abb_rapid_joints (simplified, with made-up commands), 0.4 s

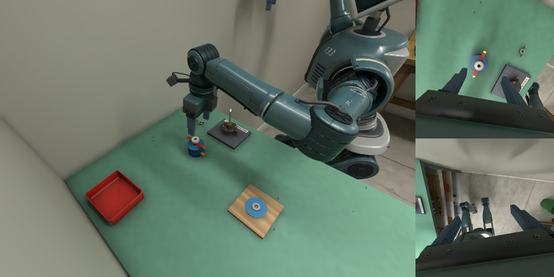R joints 157 33 -121 87 -38 105 -134, 373 -185 336, 0 0 -100, 0 -100 0, 110. L joints 127 72 -113 96 -80 94 15, 451 419 123, 13 -2 -99, -14 -99 0, 76. Torso joints 251. Base. Camera 231 841 521, 30 -65 -70, -92 -39 -3
T_ROB_R: MoveAbsJ [157.0,32.6,-121.3,87.1,-37.7,105.0,-134.2], v10, fine, tool0;
T_ROB_R: g_MoveTo 110.0;
T_ROB_L: MoveAbsJ [127.0,71.7,-113.3,95.7,-79.8,93.7,14.6], v10, fine, tool0;
T_ROB_L: g_MoveTo 76.2;
Set_torso [250.9];
Set_base [0.0,0.0,0.0];

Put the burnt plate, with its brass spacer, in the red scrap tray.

T_ROB_L: MoveAbsJ [131.1,79.7,-107.3,114.3,-79.5,90.6,17.5], v200, fine, tool0;
Set_base [0.0,-0.1,0.0];
